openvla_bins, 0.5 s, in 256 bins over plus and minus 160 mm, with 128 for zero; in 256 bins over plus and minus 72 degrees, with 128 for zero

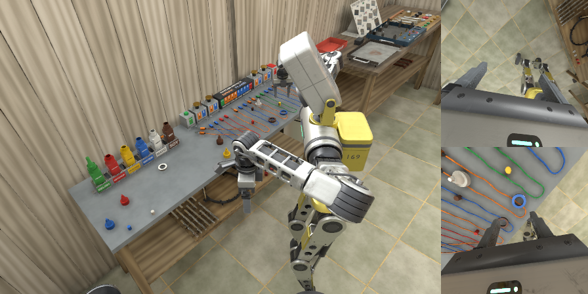R 369 -312 1782, 10 75 65, 100 -7 -7, 64. L 88 150 941, 9 75 65, 12 -66 74, 110. Base. Camera 1095, -9 -75 -65

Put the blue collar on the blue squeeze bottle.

147 170 165 128 133 133 148 128 128 128 128 128 128 255 128 128 128
